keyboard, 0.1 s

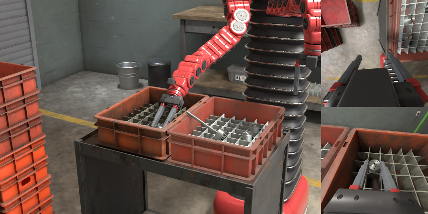R -18 621 1427, -42 54 -73, -87 1 50, 35. L 494 476 1353, 0 100 0, -87 0 49, 80. Camera 1493, -1 36 93, 100 2 0

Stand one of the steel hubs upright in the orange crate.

R> f1 s1 z19
